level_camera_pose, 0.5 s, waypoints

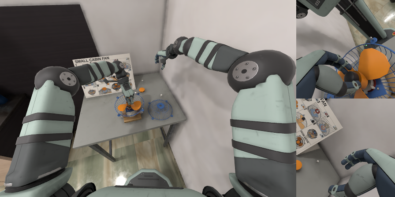R 72 321 563, -9 98 20, -48 -21 85, 48, tips 13 8 105, 20 69 105, 5 69 105, -9 34 55. L -118 463 388, 1 100 1, -56 0 83, 27, tips 16 -18 105, 20 -58 105, 5 -58 105, -8 -34 49. Base. Camera 621, 0 75 66, 100 0 0
R518580391491598520452479585048t500500500i500500500m500500500r500500500 L470616347501600501444500583027t500500500i500500500m500500500r500500500 B500500500

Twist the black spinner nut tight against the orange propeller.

R518580391491598520452479585049t500499500 L471616347499600500425499566028t496499500i500499500m500499500
